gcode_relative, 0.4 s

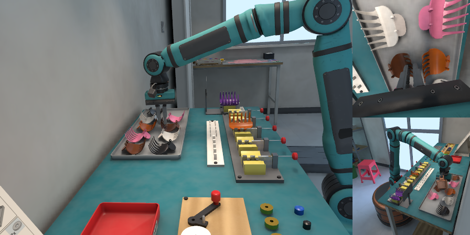R 571 -412 42, -2 -2 -100, 94 -34 -1, 10. Camera 827 580 365, -29 -91 -29, -95 32 -5

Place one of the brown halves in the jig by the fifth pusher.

G91 G1 X-17.5 Y3.1 Z70.0 A0.0 B-1.3 C5.6 S0.3
